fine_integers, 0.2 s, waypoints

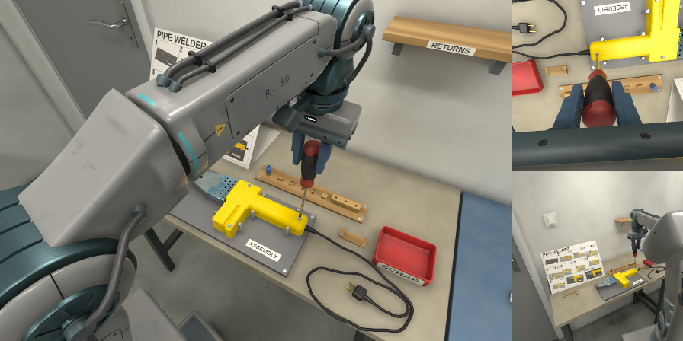R 491 -33 224, 0 0 -100, -17 99 0, 32. Camera 192 -193 567, 49 46 -74, 67 -74 -3
49109,-3313,22415,2627,-31263,-36,3223

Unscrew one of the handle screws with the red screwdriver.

48945,-3729,22215,-12814,-28647,-47,2297
